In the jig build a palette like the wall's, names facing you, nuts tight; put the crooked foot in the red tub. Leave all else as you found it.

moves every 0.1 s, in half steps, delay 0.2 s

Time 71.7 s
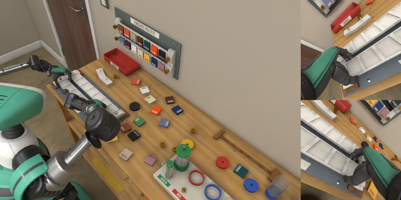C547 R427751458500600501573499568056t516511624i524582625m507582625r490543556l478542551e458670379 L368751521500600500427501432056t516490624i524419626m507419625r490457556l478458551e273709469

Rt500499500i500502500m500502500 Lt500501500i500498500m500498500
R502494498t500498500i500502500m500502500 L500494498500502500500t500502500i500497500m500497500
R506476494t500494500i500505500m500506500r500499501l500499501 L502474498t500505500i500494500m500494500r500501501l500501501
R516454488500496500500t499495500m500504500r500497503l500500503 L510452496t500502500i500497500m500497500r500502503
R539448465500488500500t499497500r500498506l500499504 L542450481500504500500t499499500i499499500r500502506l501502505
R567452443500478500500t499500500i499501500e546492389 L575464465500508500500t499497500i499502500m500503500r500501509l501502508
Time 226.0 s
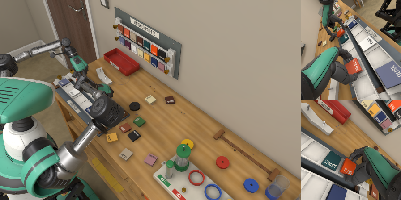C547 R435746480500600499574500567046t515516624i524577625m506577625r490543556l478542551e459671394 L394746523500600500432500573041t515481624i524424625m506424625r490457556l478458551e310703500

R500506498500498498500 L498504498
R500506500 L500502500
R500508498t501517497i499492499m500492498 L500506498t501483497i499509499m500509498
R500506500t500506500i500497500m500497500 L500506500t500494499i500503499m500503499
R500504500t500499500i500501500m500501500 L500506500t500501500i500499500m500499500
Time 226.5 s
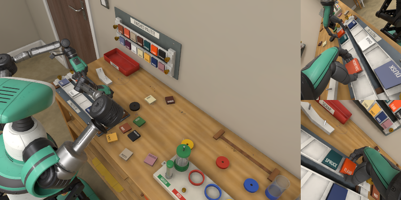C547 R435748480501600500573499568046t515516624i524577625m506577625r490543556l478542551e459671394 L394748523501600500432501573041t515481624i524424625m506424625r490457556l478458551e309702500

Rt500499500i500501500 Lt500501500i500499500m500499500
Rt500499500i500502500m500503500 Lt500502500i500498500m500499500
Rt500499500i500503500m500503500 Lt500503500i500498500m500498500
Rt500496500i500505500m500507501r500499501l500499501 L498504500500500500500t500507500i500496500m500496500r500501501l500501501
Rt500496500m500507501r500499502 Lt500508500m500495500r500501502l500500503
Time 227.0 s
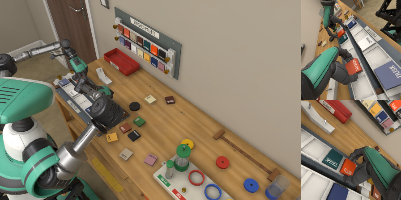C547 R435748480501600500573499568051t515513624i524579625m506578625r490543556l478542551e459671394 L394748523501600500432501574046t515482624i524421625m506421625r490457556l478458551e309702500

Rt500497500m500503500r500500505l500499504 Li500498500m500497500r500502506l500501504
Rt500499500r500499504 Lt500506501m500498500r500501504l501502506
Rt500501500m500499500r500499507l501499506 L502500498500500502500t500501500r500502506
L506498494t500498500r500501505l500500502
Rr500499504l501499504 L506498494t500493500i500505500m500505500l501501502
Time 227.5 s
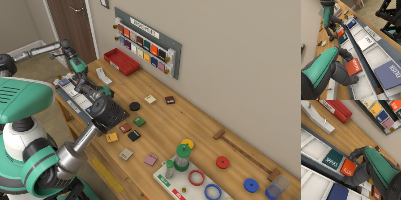C547 R435749480501600500573499568059t515509624i524583625m506584625r490541560l478540555e459671394 L394748523502600500432501574057t515490624i524418625m506418625r490459561l478460557e309702500

Rr500500502 Lt500489500m500511500r500500502
Lt500495500i500505500m500506500
L500500500t500496500i500505500m500505500l500500501
Lt500501500i500501500m500501500
Lt501486498i499506499m500507498r500500499l500500499
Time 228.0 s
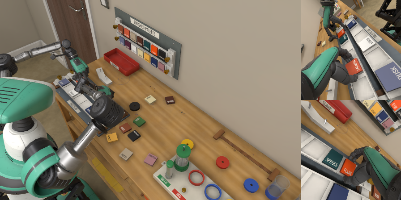C547 R435749480501600500573499568058t515510624i524583625m506583626r490540566l479539559e459671394 L395748522501600500432500574045t515484624i524424626m506424626r490460566l479461559e310702500

L500500500t502471493i499512498m500513496r500500497l500500497
Lt504462488i498517496m500518494l501500497
Lt503465489r500500497l501499497
Lt503467490i498517496m499518494r500500497
Lt502470492i499516497m499517495r500500497l500500498
Lt502474493i499513497m499514496r500500497l500500498
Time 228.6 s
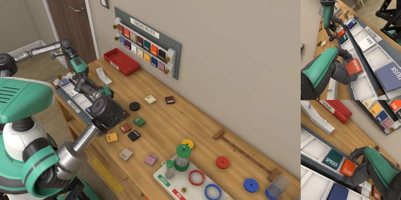C547 R435749480501600500573499568058t515510624i524583625m506583626r490540566l479539559e459671394 L395748522500600500432500574041t515481624i523425625m507425625r490460562l479460556e310702500

Lt502477495i499511498m500512497r500500497l500500498
Lt501486497i499506499m500507498l500499498
Lt501491499i500504500m500505499r500499498l500499498
Lt501495499i500502500m500503499
Lt501496500i500502500l500499499
L500506500t500498500i500501500m500502500
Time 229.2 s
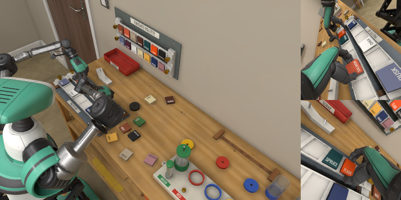C547 R435749480501600500573499568058t515510624i524583625m506583626r490540566l479539559e459671394 L395747522500600501432500574035t515478624i524427625m507428625r490460558l479459552e310702500

L500502500t500499500i500501500m500501500r500501501l500500501
L500500500t500501500i500499500m500499500l500501501
Lt500502500i500498500m500498500
L498502500t500503500i500497500m500498500
L498504500t500504500i500497500m500497500
L498504502t500511500i500492500m500492500r500500502l500500502
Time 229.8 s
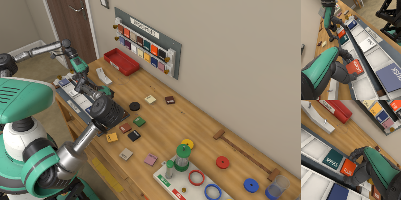C547 R435749480501600500573499568058t515510624i524583625m506583626r490540566l479539559e459671394 L395747522500600500432500574038t515479624i524425625m507426625r491460558l478460553e310702500

L498504502t500512500m500492500l500500503
Lt501511500r499499504l500500503
L500502500t500503501r500500504l500500503
Lt500499501
Lr500500502
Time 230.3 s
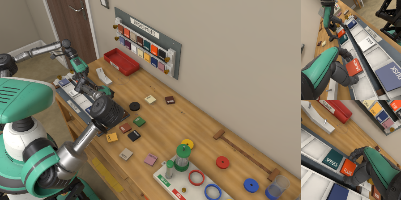C547 R435749480501600500573499568058t515510624i524583625m506583626r490540566l479539559e459671394 L395748522500600500432500574060t515492624i524417625m507417625r490460562l478460556e310702500

Lt500498500r500500503l501501503
L498498500
L494498504500498502500l501500501
L490500508l501500500
L490500508
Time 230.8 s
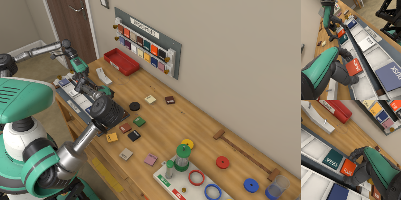C547 R435749480501600500573499568058t515510624i524583625m506583626r490540566l479539559e459671394 L394748522500600500432500573058t515490625i524417625m507417625r490460566l479461560e310702500

L492500506l500501500
L496498504
L498500502
hold
L502500498
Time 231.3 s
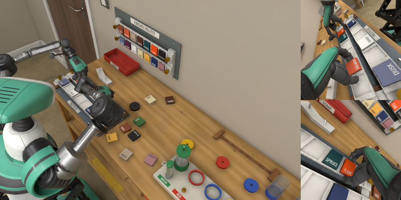C547 R435749480501600500573499568058t515510624i524583625m506583626r490540566l479539559e459671394 L393748524500600500432500573058t515490625i524417625m507417625r490460566l479461559e309702500

L504498494
L506498494
hold
hold
hold
R502474496 L502476496
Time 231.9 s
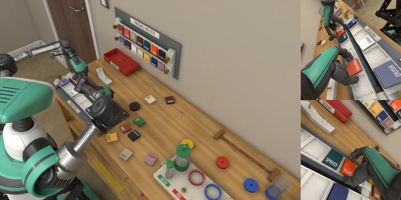C547 R435749480501600500573499568058t515510624i524583625m506583626r490540566l479539559e459671394 L393748523500600500432500573058t515490625i524417625m507417625r490460566l479461559e309702500

R510450488 L508452490500496500500
R531450459502496500500e527474442 L529450466500484500500
R553468429502494500500t500499500m500501500e545480415 L551466439500470500500
R567486409500492500500e554490395 L567482421500462500500
R570496405500490502500i500501500e552502387 L573492415500460500500
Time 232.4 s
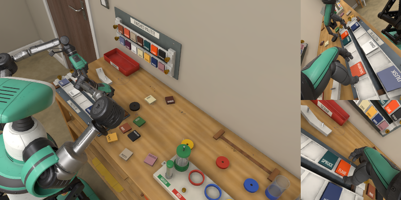C547 R439741475501600501572499569058t515510624i524583625m506583626r490540566l479539559e464667384 L397740519500600500426500568058t515490625i524417625m507417625r490460566l479461559e309701500

R572500405498490502500e546510381 L575500413500458500500
R571500407498492500500e540520379 L575500413500458498500
R571500407498492500500e532530375 L573498413500458498500
R570498405500492500500t500499500e522540370 L573498415500458498500
R572500405500490500500e512552366 L575500413500458500500
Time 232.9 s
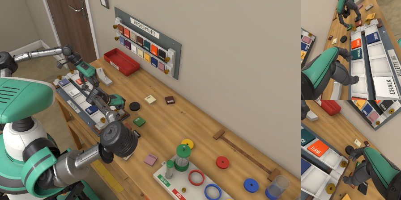C547 R457740451500600501567499575059t515510624i524584625m506584625r490540566l479539559e476671353 L416739497499600500407500537058t515490625i524417625m507417625r490460566l479461559e313698501

R571500407500490500500i499501500m500501500e506576368 L575500413500458500500e572454511
R571500407498492500500 L573500413500458500500e582448505
R572500405498492500500t500499500i500501500 L573500415500458498500e596446496
R572500405500492500500 L573500415500456498500
R571500407500490500500i500501500m500501500 L573500415500456500500
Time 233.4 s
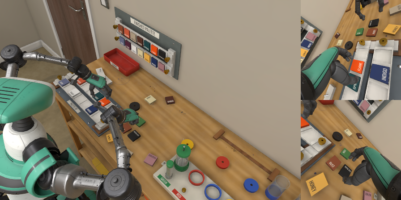C547 R475740427500600501560499580061t515509624i523585625m506585625r490540566l479539559e476689319 L435739475499600500400499501058t515490625i524417625m507417625r490460566l479461559e333686503

R571500407498490500500 L575498415500456498500
R571502407498492500500 L575498415500458498500e627456450
R565516415498492498500 L573498415500458498500e627462436
R553532429500492498500 L571502417500458500500e623470424
R531542457 L561522427500464500500
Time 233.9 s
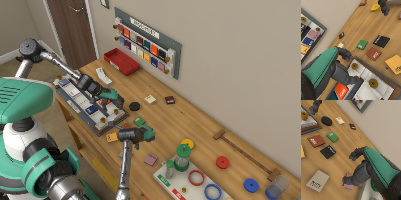C547 R493741403499600501554499584062t515508624i523586625m506586625r490540566l479539559e463711298 L454739454500600500406500465058t515490625i524417625m507417625r490460566l479461559e365675492

R514540484 L549540441500472498500
R502526500 L527546468500484498500
L510540488
L500524500500498500500
hold
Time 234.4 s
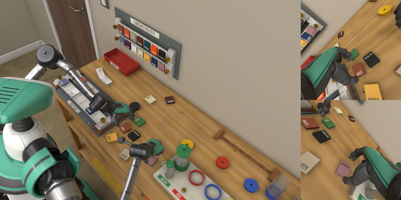C547 R499750395500600501551499586062t515508624i523586625m506586625r490540566l479539559e459716295 L466746439500600500418500443058t515490625i524417625m507417625r490460566l479461559e384676480

hold
hold
hold
R498520500 L498520502
R498540500498500500500 L500540502
R498546500 L500548502e512516498
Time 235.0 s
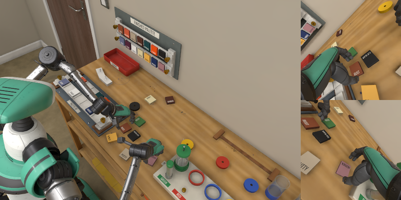C547 R499750395500600501551499586062t515508624i523586625m506586625r490540566l479539559e459716295 L466748439500600500418500443058t515490625i524417625m507417625r490460566l479461559e384677480

R500536502 L500536502
R500522500 L500520500
hold
hold
Rt500503500i500497500m500497500 Lt500498500i500503500m500503500
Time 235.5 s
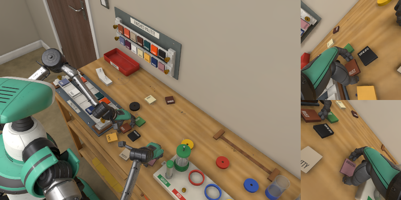C547 R499759395500600500551500586062t515508624i523586625m506586625r490541566l479539559e458715295 L466757439500600500418500443058t515490625i524417625m507417625r490460566l479461559e386680480

Rt500508500i500492500m500491500 Lt500495500i500505500m500505500
Rt500501500i500499500m500498500 Li500505500m500505500
Rt501512499i500495500m500494499r500500499l500500499 Lt500496500i500505500m500505500
Rt502527495i499488498m500488497r500500497l501500498 Lt500496500i500505500m500505500
Rt503539489i499480497m499481495l501500497 Lt501487498i499506499m499506498r500499499l500500499
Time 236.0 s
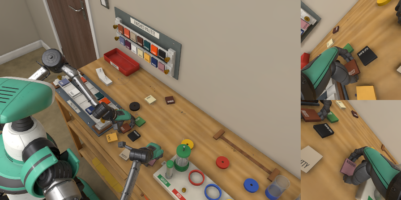C547 R499759395500600500551500586053t515513624i523581625m506581625r490541566l478539559e458716295 L466757439500600500418500443049t515486625i524422626m507422625r490460566l479461559e386680480

Ri499481496r500500497 Lt502472494i498512498m499511497r500500497l500500498
Rt503536489i498479496m499480495r500500497l501501497 Lt503462489i498517496m499516495l501500497
Rt503534489i498480496m500481495 Lt502466491i499516497m500515496r500500497
Rt502531491i499482497m500483496r500500497l500500498 Li499518496m500516495r500500497l501499497
Rt502527493i499485498m500486497l500500498 Lt502471493i499516497m500515496r500500497
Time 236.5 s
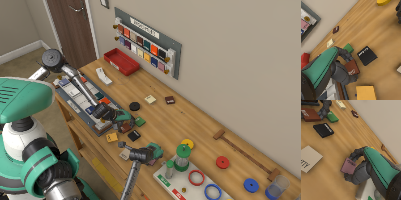C547 R499759395500600500551500586045t515518624i523578625m506578625r490540561l479540555e458715295 L466757439500600500418500443045t515483624i524423625m506423625r491460563l479461557e386680480

Rt501523494i499487498m500488497r500501497l500500498 Lt502474494i499514498m499513497r500500497l500500498
Rt501520496i499489499m500490498l500501498 Lt502478495i499512498m499511497r499500497l500500498
Rt501518497i499490499m500491498r500501498 Lt502481497i499510499m500510498l500500498
Rt501517497r500501498l500501499 Lt502483497i499509498m500509498r500499498l500499498
Rt501517497i499491499l500501499 Lt501484497m500508498r500499498
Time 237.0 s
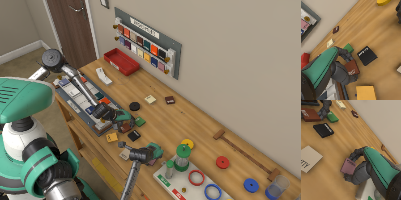C547 R499759395500600500551500586046t515517624i523578626m506578625r490541558l478540552e458716295 L466757439500600500418500443046t515484624i524424626m506423625r490460559l479460553e386680480

Rr500501499 Lt501484498i499508499l500499499
R500496500t501521496i499489499m500490498r499501499 L500496500t501482497i499509499m500509498r500499499l500499499
R498476500t501522495i499489498m500489497 L498474502t501479496i499511499m499510498
R496450504500496500500i499488498 L494446504t501478495i499511498r500498499l500499499
R484426514500482500500r500501500 L482424518t502478496e464466513
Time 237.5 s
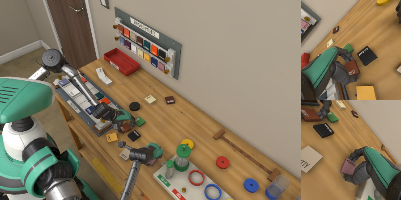C547 R499757395500600500552500586046t515517624i523578626m507578625r490543556l478541551e458715295 L466756440500600500418500443046t515484624i524424625m507423625r490459557l478459551e386680480

R470418524500464500500 L469418537500498500500t502479496e444462525
R453434539500446500500 L449436559e425470539
R441458551500432500500 L435460575500498500500e413486549
R435480557500426500500 L427486585500496500500e405500554
R435492557500422502500 L425496587e401510550
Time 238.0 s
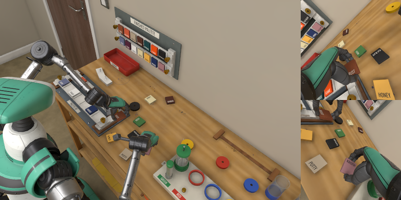C547 R490741402500600500518500598046t515517624i523578625m507578625r490543556l478541551e465709300 L456740450500600500419500442046t515484624i524424625m506423625r490458556l478458551e370673488

R435498555500422502500 L425500585500496502500e399514544
R435502555500422502500 L425500585500496502500e395520538
R435500557500424502500 L425498587e392528530
R435500557502424502500 L425502587500496502500e388532524
R433500557502422502500 L425502587e392538514
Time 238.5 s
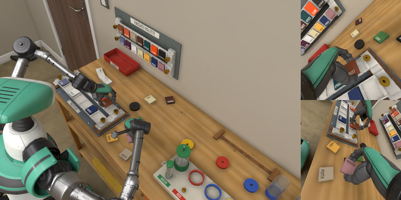C547 R474740417500600499452501588046t515517624i523578625m507578625r490543556l478541551e475694316 L437739473501600500421501439046t515484624i524424625m506423625r490458556l478458551e343677499

R435500555502422500500 L425498585500496500500e392540504
R435500555500424500500e526482614 L425500585
R435500555500424500500e520494620 L425500585500496500500
R435500555500422502500e510496624 L425500585500496502500
R435498557502422502500e496492628 L425498585
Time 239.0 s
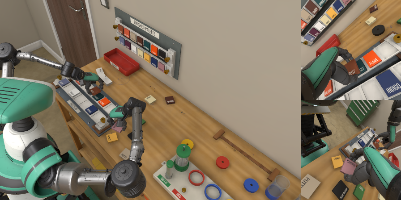C547 R457740431500600499407501537046t515517624i523578625m507578625r490543556l478541551e482687344 L418739495501600499423500437046t515484624i524424625m506423625r490458556l478458551e315689500

R435500555502424502500e484494632 L425500585500496502500
R435500555502424500500e474502630 L425502585
R435498555502424500500e462504629 L427498587502496500500
R437500553500426500500t503522495i499489498e450504623 L425500585t501480496m500510497
R445498547500436500500 L427498583502496500500
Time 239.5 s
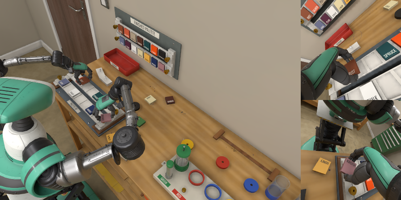C547 R440740446499600500405499469046t515517624i523578625m507578625r490543556l478541551e478687377 L399740517500600499425500434046t515484624i524424625m506423625r490458556l478458551e296703493

R455502539502446500500 L435500573
R468516525502464500500 L455514551
R484524514500480500500 L476524526t501478496
R494528504 L492528510
R500526500500498498500t501523495m499489497e498504504 L498526502500498500500
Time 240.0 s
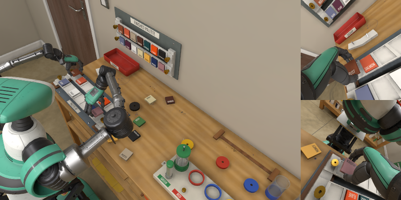C547 R430742455499600500425499433046t516517624i523578625m507578625r490543556l478541551e468689396 L385742533500600500426500433046t515484624i524424625m506424625r490458556l478458551e289710487

R500516498 L500516498
hold
R500498500
hold
hold
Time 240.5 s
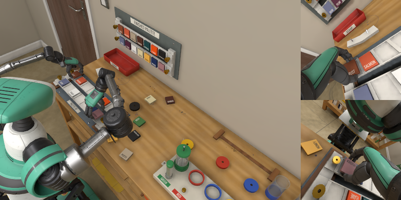C547 R430746455500600500426500433045t516517624i523578625m506578625r490543556l478541551e467690396 L385746533501600500426500432046t515484624i524424625m506424625r490458556l478458551e288712487

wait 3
R502500500
hold
Rt500523495
hold
R500500498500498500500 L500500498502500500500
R500504496500494500500 L500504496504498498500
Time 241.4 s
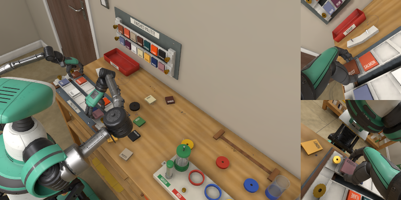C547 R430746455500600500426500433045t516517624i523578625m506578625r490543556l478541551e467690396 L385746533500600500426500432046t515484624i524424625m506424625r490458556l478458551e288711487

R500508496500494500500 L500506496
R498510498 L500508496502498498500
R498510500 L500506498
R500508500 L500506500
R500506500t500512498i500494499m500494499 L500506500t501489499i499505499m500505499
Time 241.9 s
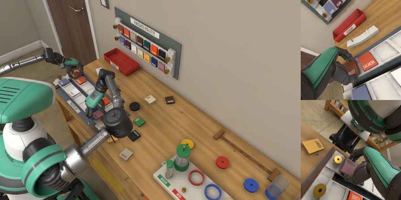C547 R430748455500600499428500431045t515518624i523578625m506578625r490543556l478541551e467691397 L385747532502600502427503431046t515484624i524424625m506424625r490458556l478458551e287713486

R500506500t501500500i500499500m500499500 L500506500t499500500i500501500m500501500
Rt500499500i500501500m500501500 Lt500501500i500499500m500499500
Rt500499500i500502500m500502500 Lt500501500i500498500m500498500
Rt500499500i500503500m500503500 Lt500501500i500497500m500497500
Rt500498500i500503500m500504500 Lt500502500i500497500m500496500
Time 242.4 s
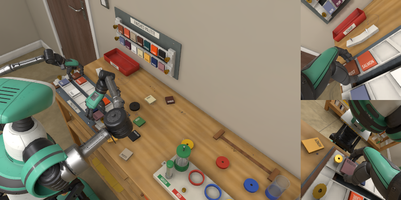C547 R430749455500600500428500431049t516515624i523579625m506578625r490543556l478541551e467692397 L385748532502600502427503431049t514487624i524423625m506423625r490458556l478458551e287713486

Rt499495500i500503500m500507501r500498503l500500502 Lt500504500i500495500m500493501r500500503l500501503
Rm500504501r500499503l500499503 Lt500503500m500496500r500501504
Rt500498500m500501501r500498507l501498506 Lr500503504l501502506
R500486500m500499500 L502486500t501500500r500502505l500501503
R500464500500504500500r500500504l500500503 L504464500500502500500r500501505
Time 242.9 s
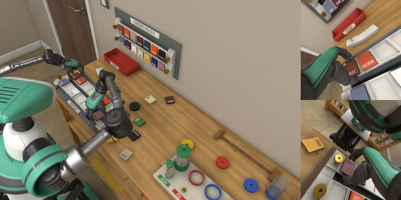C547 R430749455500600499428500431059t515510624i523583625m506585625r490542559l478541553e467692397 L385748533502600502427503431058t514491624i524417625m506417625r490458559l478459553e287713486

R502452500500518500500r500500502l500500502e504476486 L522452498500516500500i500499500m500499500l500500502
R506456500500538500500r500500502e514474472 L554456491500536502500
R510472500500554500500t500499500i500501500m500501500 L582470485498552502500t500501500i500498500m500498500r500500502
R512490502500566502500l501500501e537506447 L600488482498562502500l500500502
R514496502500574502500i500501500r500499501e541512439 L598498484498562500500
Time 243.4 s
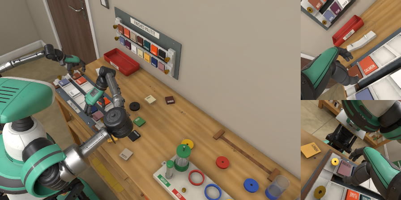C547 R430740455500600500417500444058t515510624i523583625m506583625r490541565l478539558e470688392 L392740531501600502417502445059t515490624i524416625m506416625r490460565l478460558e294705492

R512498502500576500500t500499500i500501500e537506435 L586500487500556500500t500501500l501501501
R510498502500576500500t500499500i500501500m500501500e529490434 L566498489500544500500i500499500m500499500
R508498502500576500500e523482432 L546498491500530500500
R510500500500574500500t500499500i500501500e517478438 L524502496500518500500
R510498500500570500500e511476440 L510500498
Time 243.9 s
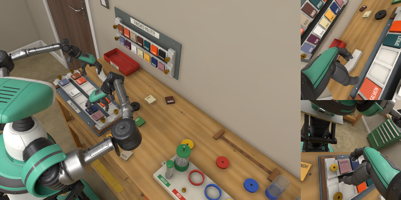C547 R434740456500600500400500506060t515509624i524584625m506585625r490540566l479539559e478687376 L414739528499600500401499489062t515492624i524415625m506414625r491460566l479461559e312694500

R510500500500562500500t500499500m500501500e505474448
R508498502502552500500 L500498500e500492498
R504498502500538500500
R502498500500526500500
R502502498500514500500
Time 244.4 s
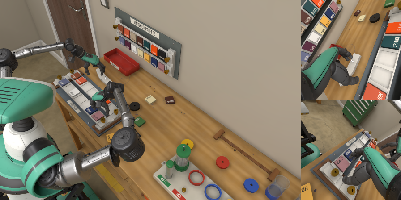C547 R436740456500600500418499558062t515508624i524585625m506586625r490540566l479539559e479680364 L416739528499600500400500494062t515492624i524414625m506414625r491460566l479461559e313693500

R502500500
hold
R500498500500500500500
hold
B501498495
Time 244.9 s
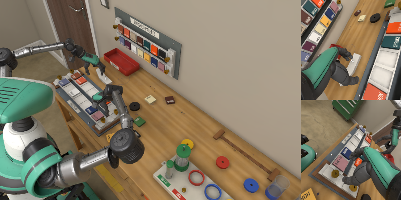C547 R436740456499600500424499565062t515508624i524585625m506586625r490540566l479539559e479680363 L416739528500600500400500494062t515492624i524414625m506414625r491460566l479461559e313693500

B506493482
B511486463
R506502498 B516480447
B518476438
B519476438
B516479445
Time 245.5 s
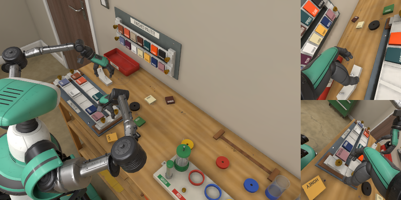C547 R452740446500600500432500573062t515508624i524585625m506586625r490540566l479539559e485680345 L440739519500600500400500505063t515492624i524414625m506414625r491460566l479461559e339693504

B512485459
B506492477
hold
hold
hold
